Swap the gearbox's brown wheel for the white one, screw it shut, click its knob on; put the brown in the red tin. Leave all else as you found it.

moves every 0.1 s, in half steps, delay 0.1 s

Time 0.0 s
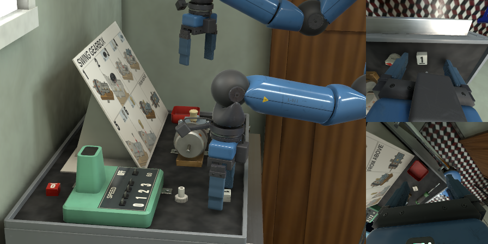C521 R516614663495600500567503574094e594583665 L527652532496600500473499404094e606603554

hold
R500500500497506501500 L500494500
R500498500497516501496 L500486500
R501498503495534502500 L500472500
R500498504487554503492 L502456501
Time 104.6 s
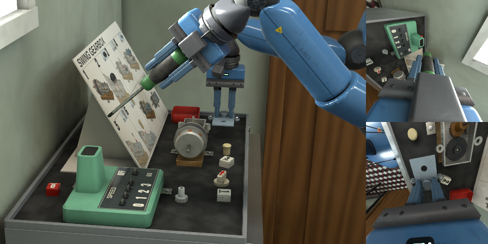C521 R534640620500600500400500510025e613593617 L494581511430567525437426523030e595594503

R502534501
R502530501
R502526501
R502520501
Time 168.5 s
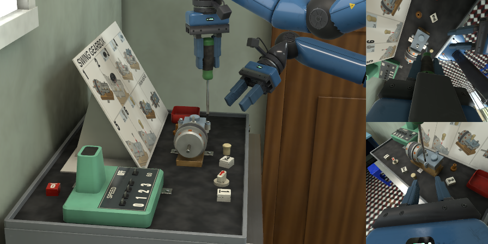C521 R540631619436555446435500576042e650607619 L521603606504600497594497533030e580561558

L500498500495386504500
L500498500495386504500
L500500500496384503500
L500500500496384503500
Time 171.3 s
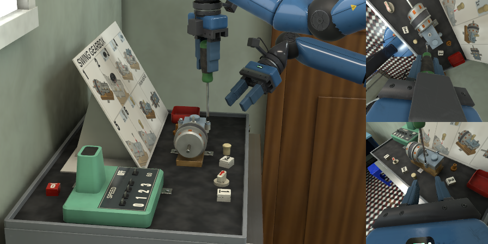C521 R540631618436554446435500576042e650607619 L521604605503600497449504586030e580562558

L503512499503610495500
L503512499503610495500
L503512499503612495500
L504512497504612493500
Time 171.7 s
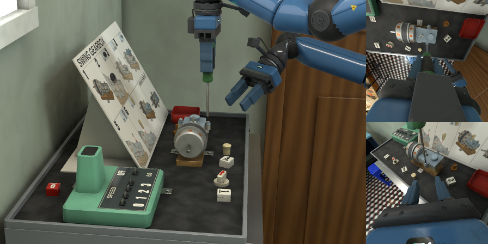C521 R540631618436554446435500576042e650607619 L522604605503600497530502595030e580562558

L504512497504612493500
L504512497503610495500
L503510499503598495500
L503510499502580496500
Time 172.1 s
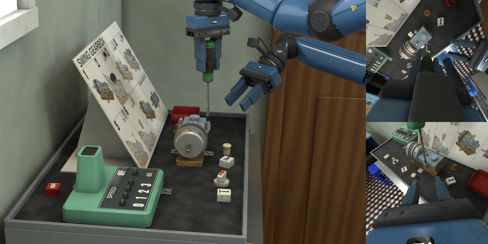C521 R540631618436555446435500576042e650607619 L522604605503600497590498543030e581563558

L503510499502548496500
hold
hold
L503510499499502497500
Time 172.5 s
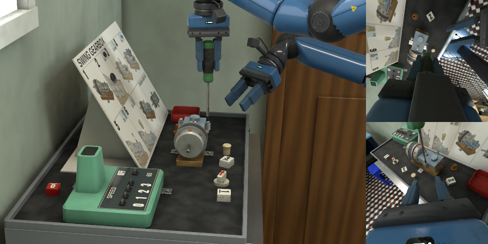C521 R540631618436555446435500576042e650607619 L522604605503600497600497507030e581563558

hold
hold
hold
hold
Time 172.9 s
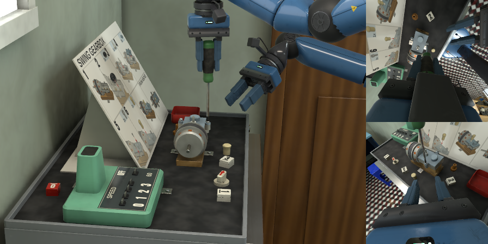C521 R540631618436554446435500576042e650607619 L522604605503600497600497506030e581563558

L500498500499498497500
L499488502499492497500
L496484503498478499500
L497484501499464502500
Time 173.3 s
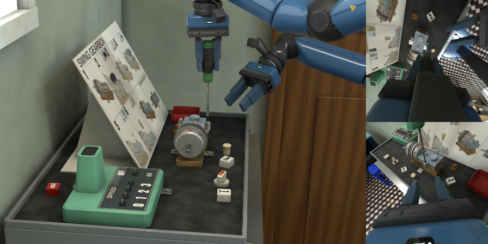C521 R540631619436555446435500576042e650607619 L522604605504600497600496509030e580562558

L496490500498438504500
L491492500498412504500
L487492500498398504500
L485494499498392504500
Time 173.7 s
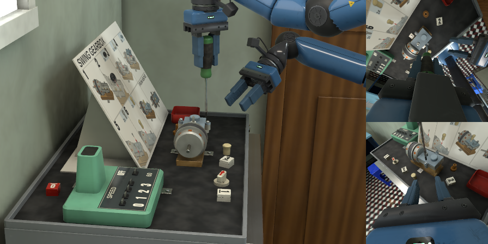C521 R540631619436555446435500576042e650607619 L520601606503600497585499553030e579560559

L482492500500390504500
L482492500500390504500
L482494500500390504500
L482498500500390504500
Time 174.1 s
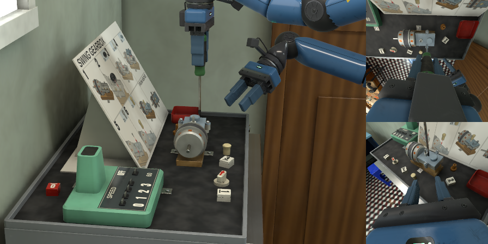C521 R540631619436555446435500576042e650607619 L516600606502600499517501599030e577557558

L482498500500390504500
L479498501501390503500
L480500499501390503500
L482502500501390503500
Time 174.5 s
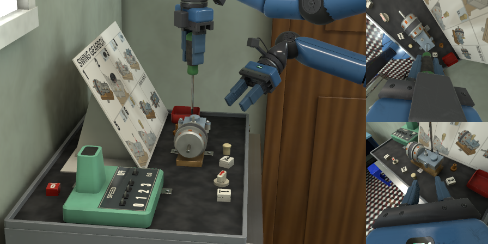C521 R540631619436555446435500576042e650607619 L512600606501600500437501577030e575553558

L485502499503390504500
L485502499504390502500
L487502498502390501500
L491502500502392501500
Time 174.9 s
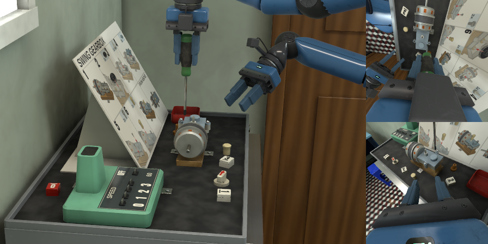C521 R540631619436555446435500576042e650607619 L508601606499600501400499503030e573550558

L496506500502406501500
L497506501502424501500
L498510499502456501500
L501512498500488500500
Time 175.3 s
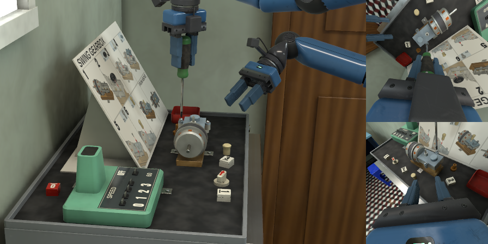C521 R540631619436555446435500576042e650607619 L506602606498600501423499436030e572548558

L504510497500518500500
L504510497500544500500
L504510497497572501500
L504512497496596500500
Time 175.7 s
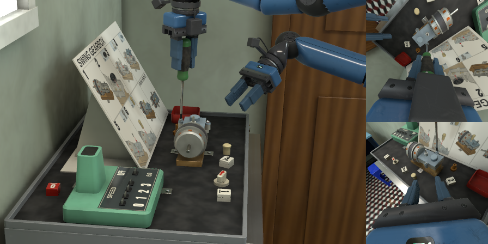C521 R540631618436554446435500576042e650607619 L507603605498600502417499444030e573550558

L503512499496610500500
L501512498496616498500
L501512498496618498500
L503512499496618500500
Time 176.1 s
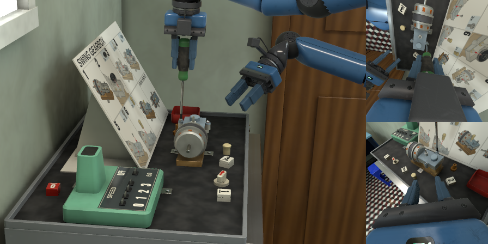C521 R540631619436554446435500576042e650607619 L507603605497600502402497520030e573550558

L503512499496616500500
L503512499496616500500
L503512499496618500500
L503510499496618500500
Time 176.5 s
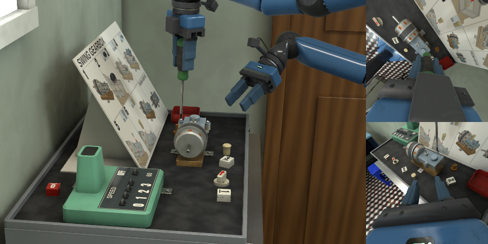C521 R540631618436554446435500576042e650607619 L507603606497600502454497589030e573550558

L501510498496618500500
L501510498496618500500
L504512497496618500500
L504512497496618500500
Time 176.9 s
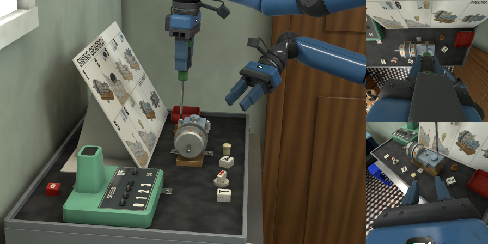C521 R540631618436554446435500576042e650607619 L507603606497600502541499591030e573550558

L503510499496616498500
L501510498496616498500
L504510497496618500500
L504512497496618500500
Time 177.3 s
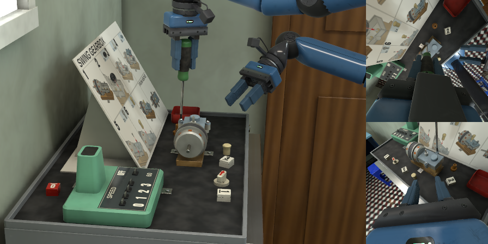C521 R540631618436554446435500576042e650607619 L507603606497600502593502537030e573550558

L504512497496616500500
L502510496496614498500
L501508498496602498500
L501506498496584498500
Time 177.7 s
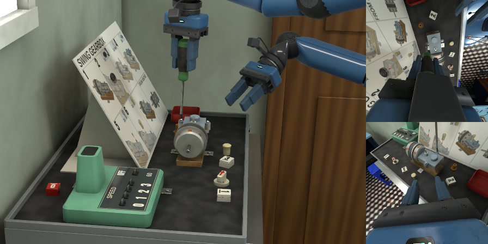C521 R540631618436554446435500576042e650607619 L507603605497600502587503451030e573551558

L503506499498550499500
L503506499
hold
hold
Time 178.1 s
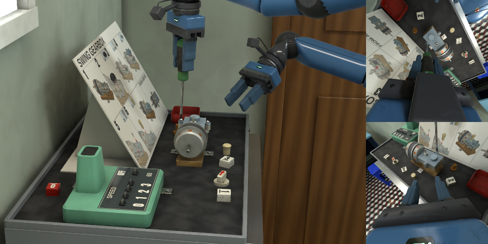C521 R540631619436555446435500576042e650607619 L507603605498600502553503415030e573551558

L500496500499498497500
L499490502499492497500
L499488502499478497500
L502492501500462500500
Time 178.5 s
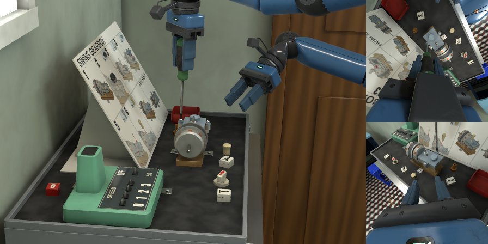C521 R540631619436555446435500576042e650607619 L507603605498600501555502417030e573549558

L502496501502434501500
L502498501503406499500
L500498500501392498500
L500498500501388498500
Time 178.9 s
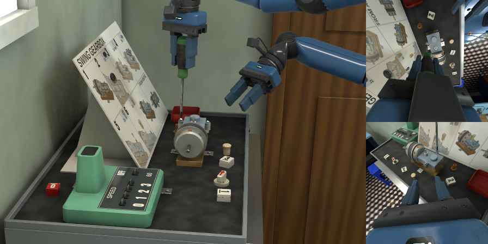C521 R540631619436555446435500576042e650607619 L507602606498600501588502453030e572549558

L500500500503386499500
L500500500503384499500
L500498500503384499500
L500498500503384499500
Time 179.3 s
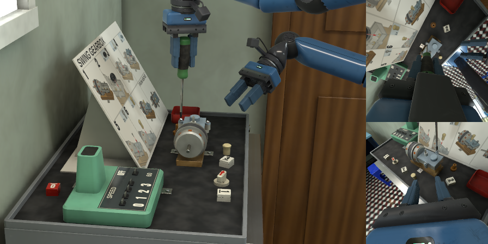C521 R540631619436555446435500576042e650607619 L507602606498600501596501528030e572548558

L500498500503386499500
L500498500503386499500
L500498500503384499500
L500500500501386498500
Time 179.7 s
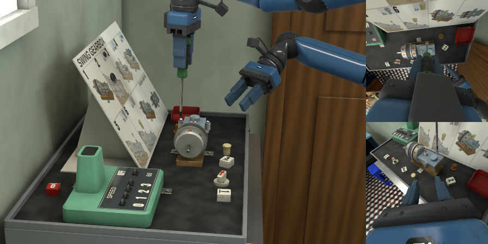C521 R540631619436555446435500576042e650607619 L506602606498600501539499592030e572548558

L500500500503386499500
L501498498503384499500
L501500498503384499500
L500498500503386499500
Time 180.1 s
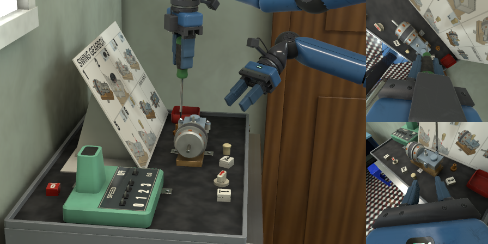C521 R540631619436555446435500576042e650607619 L506602606498600501443498582030e572548558

L501498498503386499500
L501498498503384499500
L501500498503384499500
L500498500503388499500
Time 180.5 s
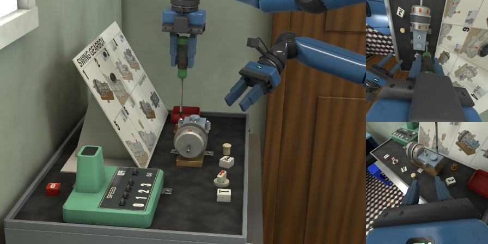C521 R540631619436555446435500576042e650607619 L506602606498600501400498507030e572549558

L500500500501400498500
L503502499501418498500
L503506499500454500500
L504512497500488500500
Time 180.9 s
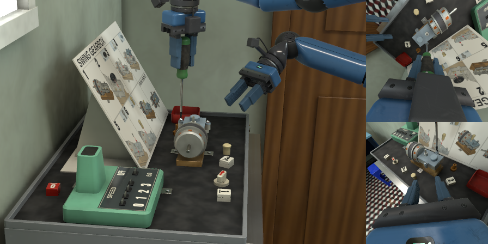C521 R540631619436555446435500576042e650607619 L506602606498600501423499436030e572548558

L503510499500518500500
L504510497500544500500
L504512497498574499500
L504512497496596500500
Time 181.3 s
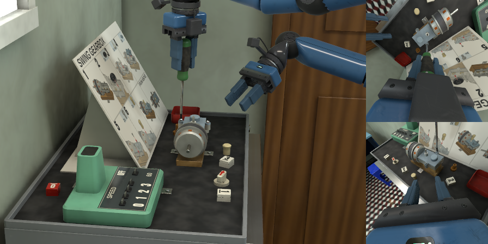C521 R540631619436555446435500576042e650607619 L507603605498600501420499440030e573550558

L504512497496610500500
L502512496496616498500
L501512498496616498500
L503512499496616500500
